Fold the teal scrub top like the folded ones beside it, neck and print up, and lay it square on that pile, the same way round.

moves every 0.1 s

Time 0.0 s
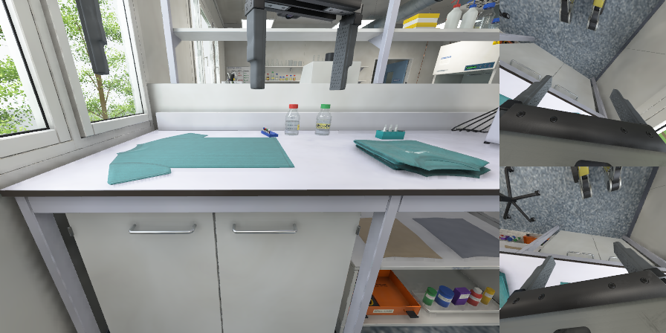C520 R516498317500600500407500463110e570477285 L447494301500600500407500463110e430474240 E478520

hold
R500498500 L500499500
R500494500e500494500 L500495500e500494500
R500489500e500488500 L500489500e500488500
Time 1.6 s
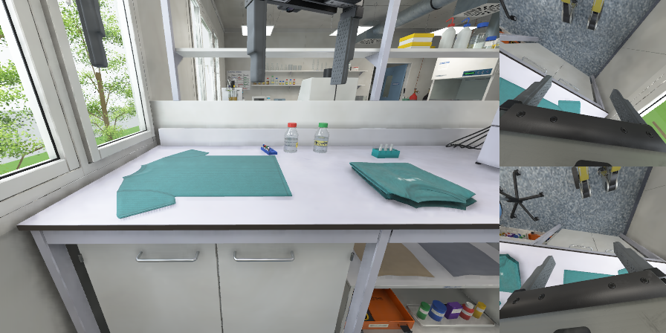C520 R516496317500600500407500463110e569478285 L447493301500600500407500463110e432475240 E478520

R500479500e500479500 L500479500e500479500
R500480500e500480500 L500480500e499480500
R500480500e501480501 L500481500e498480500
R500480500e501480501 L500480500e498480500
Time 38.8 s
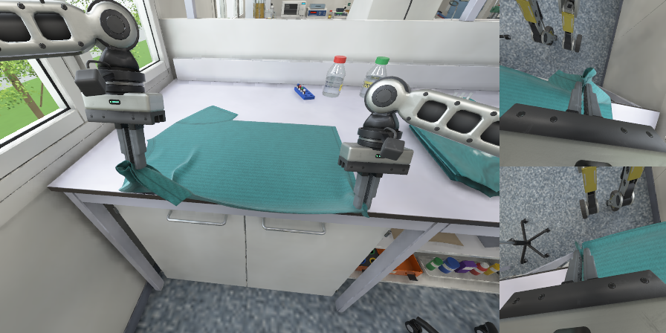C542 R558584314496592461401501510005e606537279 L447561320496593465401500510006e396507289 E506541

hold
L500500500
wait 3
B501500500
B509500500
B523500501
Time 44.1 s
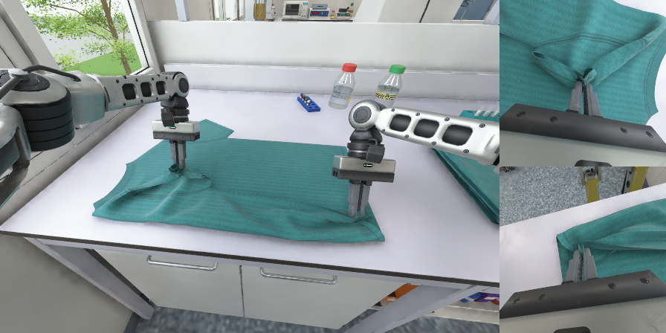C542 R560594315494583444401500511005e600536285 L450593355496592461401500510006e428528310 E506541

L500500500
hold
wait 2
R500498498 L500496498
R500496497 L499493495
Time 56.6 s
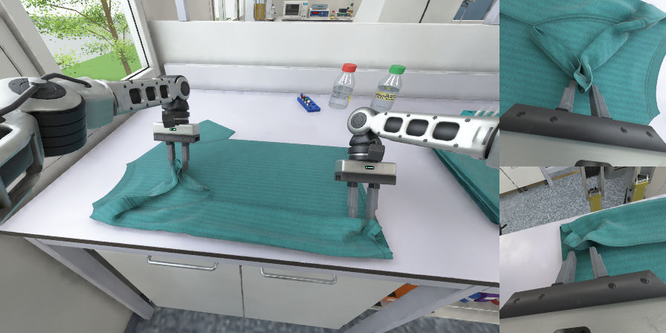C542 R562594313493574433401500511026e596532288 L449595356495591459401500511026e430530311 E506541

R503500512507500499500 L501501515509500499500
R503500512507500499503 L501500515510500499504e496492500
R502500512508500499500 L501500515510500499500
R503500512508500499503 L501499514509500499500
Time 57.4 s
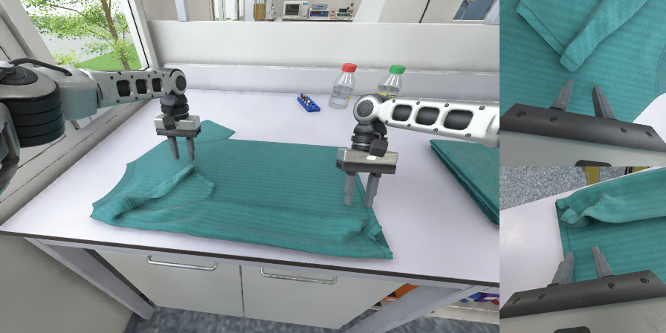C542 R564594323495587452401500511035e597528287 L450594367498599485401500511037e425525309 E506541

R502491513511500499500 L501490508508500499500
R502488513511500499500 L501488507507500499503
R502486512510500499500 L501486507507500499500
R502485512510500499503 L500484507507500499500
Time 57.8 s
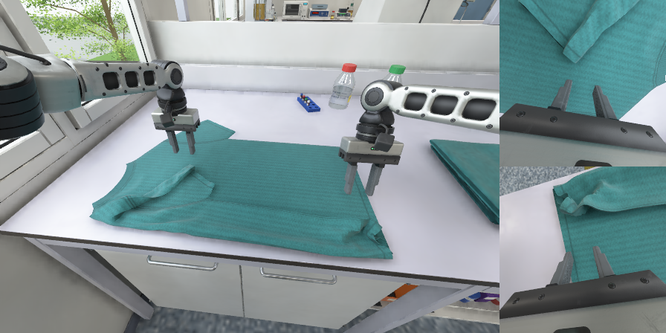C542 R565589329496594466401500511038e600524285 L450589370500600497401500511040e421521308 E506541

R502483512509500499500 L500483506507500500500
R502482512509500499500 L501481505507500500500
R502481512509500499500 L501481504507500499500
R501480512509500499503 L501480504506500499504e493487494
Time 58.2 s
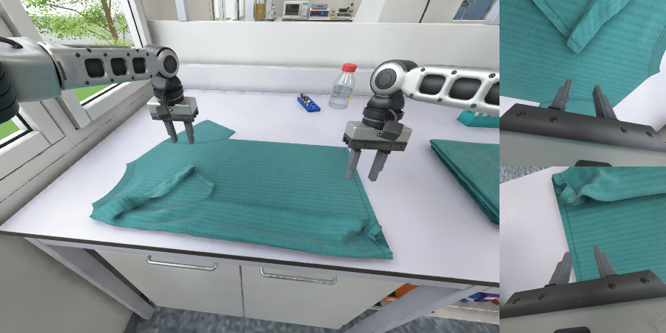C542 R566581334498598479401500511041e602520283 L451581373500600507401500511040e417517305 E506541

R501480511509500499500 L500480503506500499500e494485494
R501482510508500500500 L501482502506500499500
R501489506 L500489501
hold
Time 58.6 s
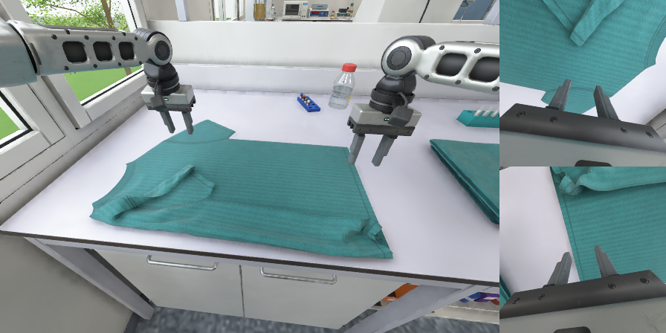C541 R566574338499599490401500511044e603517281 L451574374502599515401500511044e415512303 E506541

hold
hold
R500500500
Re499496500
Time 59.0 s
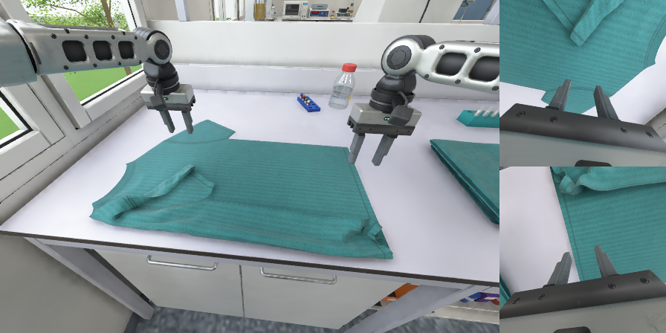C542 R566574338499599490401500511044e603517281 L451574374502599515401500511044e415512303 E506541

hold
hold
hold
R498502490500501500497 L503502488499496500500
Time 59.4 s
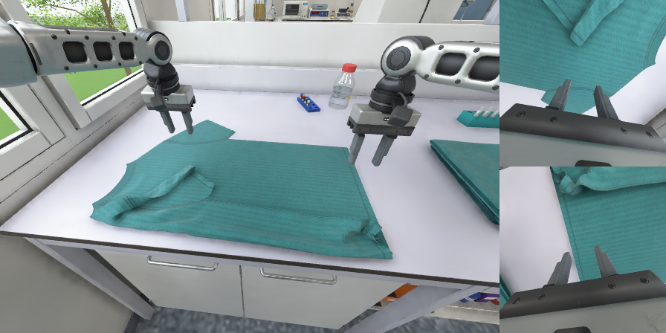C542 R566574338499599490401500511044e602516281 L451574373502599514401500510044e415512303 E506541

R495504479499502500495 L506505476498491500503
R494504475499502500500 L507505470498489500500
R494505476499502500500 L507506470498489499500
R494506476498502500500 L507507471498489499500
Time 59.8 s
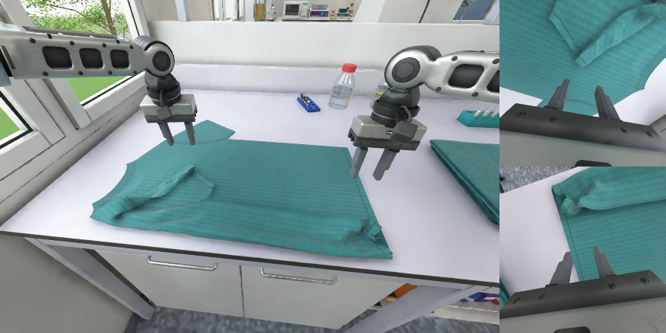C541 R564576329498599489401500513039e607516277 L454576362500599512400501496047e409510300 E506541

R495506476498502500496 L506508472498489499500
R495506477498502500500 L506507473497489499500e493496494
R495507478498503501497e507499491 L506507473497488499504e495494495
R495507479498503501500 L506507474497488500500
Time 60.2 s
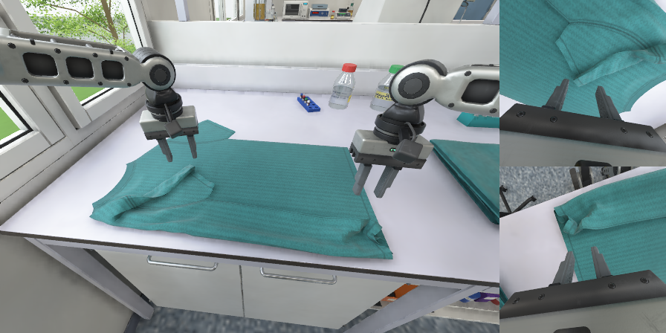C542 R561579318497599486402500518032e611517273 L456580349499600508403501477051e406508297 E506541

R495507480498502500500 L506508476498488500500
R496508481498502500500 L505509478497488499500
R497508482499503500495 L504509480497487499504
R497508484499503500500 L503508483497487499500
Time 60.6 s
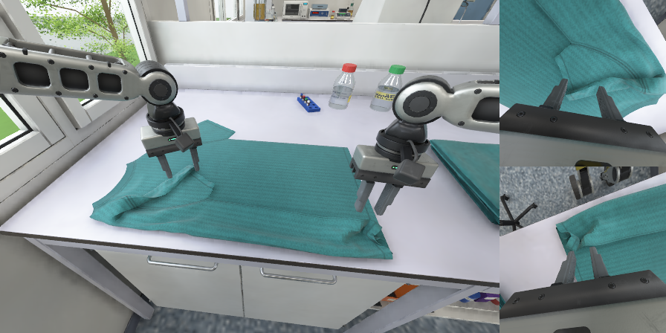C542 R560583310497599484402500521027e613518270 L458584340499600505409501459055e404508296 E506541

R498509485498502501500 L503508485497487499500
R499509487498502501500 L502509488497487499500
R500509489498503500497 L502510491498488499500
R500510491498503500500 L501510494498489499500
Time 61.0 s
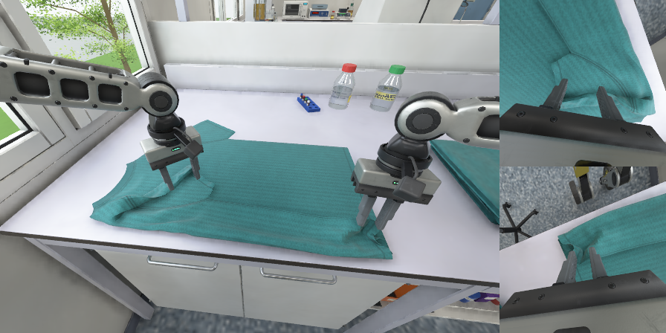C542 R559586305496598482403500525024e615520268 L459587335500600501417500444055e403509296 E506541

R501511493 L499511497499490500503
R502513494500502500500 L499512499499492500500e499509502
R502515495 L499513499500493500500e498511502
R502515495500502500500 L499513499500493500500
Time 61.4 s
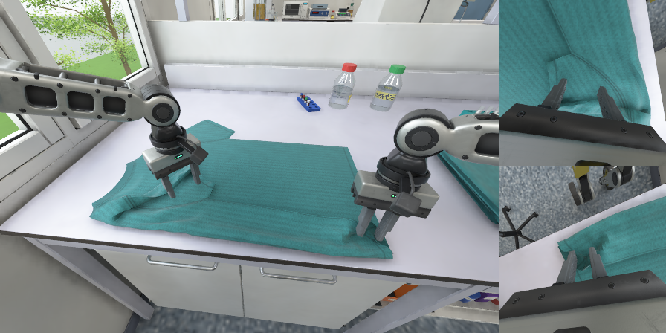C542 R560592302495598481404501528024e616522267 L459593334500600500426500433058e403512296 E506541

R501513496500502500500 L499511499500493500500
R501510497 L498509499500493500500
R501507498500501500500 L498506500500493500500
R501504500501501500500 L496504501
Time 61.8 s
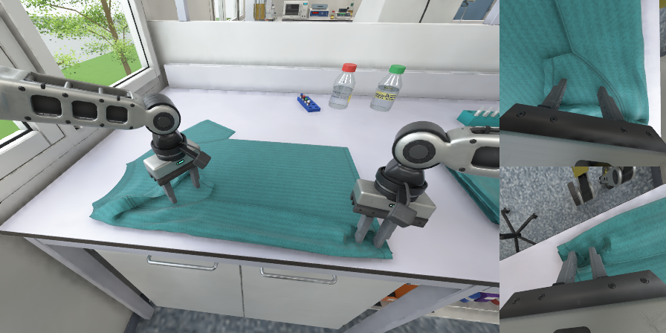C542 R560596301495598482405500530024e617524266 L458596334500600500433500426058e403514297 E506541

R501502503 L493502502
R502501506501500500500 L489501504
R504501508502500499500e498496502 L486500507500500500497
R505501510 L483500509500500500496
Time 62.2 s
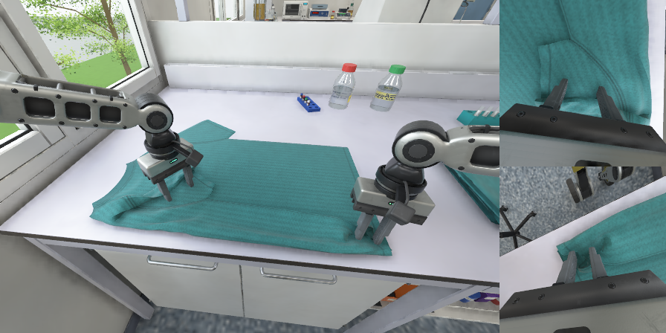C542 R562596303495599484405500530024e617524266 L453596336500600500433500426054e401515295 E506541

R505500513502500499500 L481500511
R506501514 L480500513500500500503
R506501515502500500500 L479500514
R506500516502500500500 L479500515
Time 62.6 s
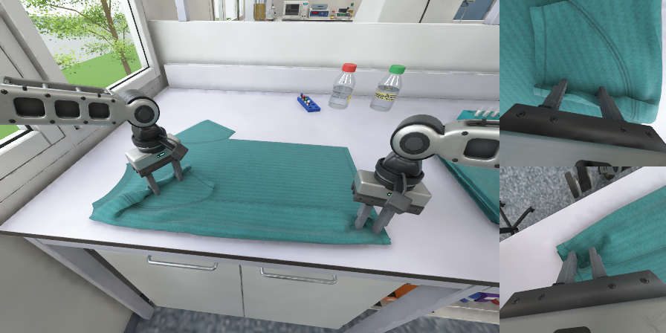C541 R564596309496599486405500530024e616523268 L444596342500600500433500426057e397517293 E506541

R506500517502500499500 L479500515
R506501517502500499500 L481500515
R506501517 L482500515e501500501
R506500516502500500500 L485500515
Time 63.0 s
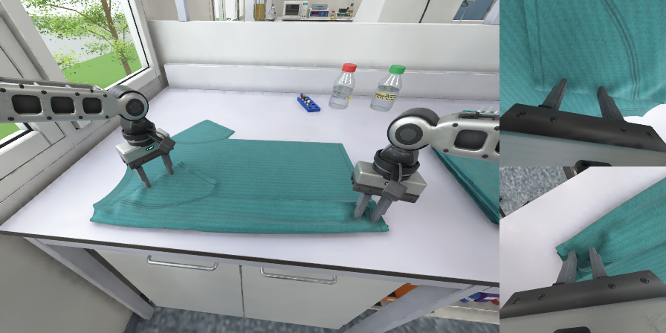C541 R567596317497599488405500530024e614524270 L436596348500600500433500426057e396518293 E506541

R505500516502500499500 L487500515
R504500516502500499500 L490500514
R503500515502500499504 L493499513501501501497
R503497514503499499500 L495497512502504501500
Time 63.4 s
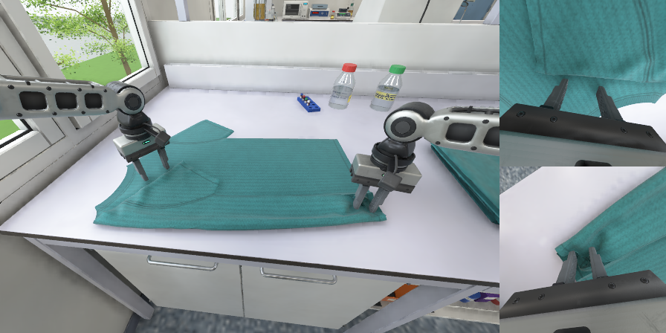C542 R568596323498600491405501530028e613524272 L432596354499600500432500426054e398519294 E506541

R502494514503497499507 L496494511502507502500
R502489515503496499500 L497489511502508502500
R502485515503497499504e496491503 L499485511503508502497
R501482515504497500500e496491503 L499482510503508502500
